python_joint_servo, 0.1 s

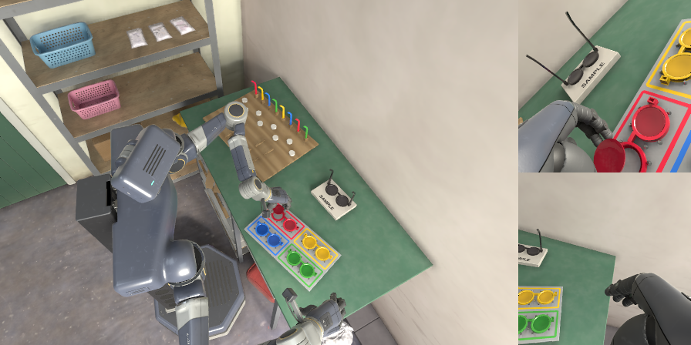R joints 89 85 -51 90 106 -89 9, 421 -397 307, 1 39 -92, 100 6 3, 96, tips 15 -12 123, 21 106 124, 4 106 125, -13 107 122, -28 104 102. L joints 22 89 -105 110 46 -79 99, 455 37 59, 0 0 -100, -100 -4 0, 42, tips 15 -18 124, 24 -74 125, 6 -74 125, -10 -40 64, -21 -39 58. Torso joints 576. Base. Camera 214 -544 1274, 14 53 -83, 97 -26 0
right.servo_j([1.546, 1.490, -0.891, 1.576, 1.847, -1.556, 0.166])
right.gripper.move(0.096)
right.move_thumb(0.015, -0.012, 0.123)
right.move_index(0.021, 0.106, 0.124)
right.move_middle(0.004, 0.106, 0.125)
right.move_ring(-0.013, 0.107, 0.122)
right.move_little(-0.028, 0.104, 0.102)
left.servo_j([0.385, 1.557, -1.836, 1.914, 0.808, -1.386, 1.728])
left.gripper.move(0.042)
left.move_thumb(0.015, -0.018, 0.124)
left.move_index(0.024, -0.074, 0.125)
left.move_middle(0.006, -0.074, 0.125)
left.move_ring(-0.010, -0.040, 0.064)
left.move_little(-0.021, -0.039, 0.058)
torso.move(0.576)
base.move(0.000, 0.000, 0.000)

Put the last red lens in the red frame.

right.servo_j([1.546, 1.491, -0.890, 1.578, 1.848, -1.555, 0.168])
left.servo_j([0.369, 1.524, -1.863, 1.897, 0.766, -1.370, 1.747])
left.gripper.move(0.038)
left.move_thumb(0.015, -0.020, 0.124)
left.move_index(0.023, -0.074, 0.125)
left.move_middle(0.006, -0.073, 0.125)
left.move_ring(-0.010, -0.040, 0.063)
